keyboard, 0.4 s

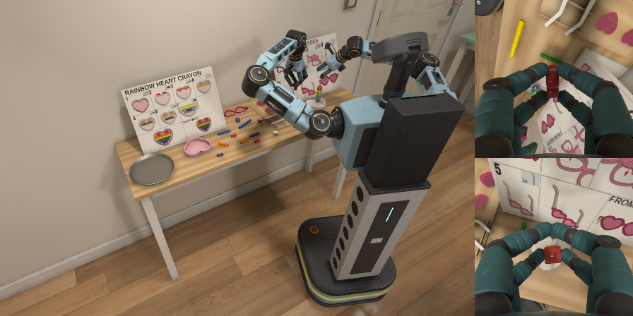R 387 718 1376, -40 76 51, 73 -8 68, 0, tips 19 -8 127, 19 4 126, -19 14 130, -19 -17 131. L 245 721 1283, 10 98 14, -79 0 61, 7, tips 19 10 131, 19 -13 131, -19 -14 130, -19 11 131. Base. Camera 923, -3 68 73, 100 4 0

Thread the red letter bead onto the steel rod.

R> a3 f17 w3 L> x7
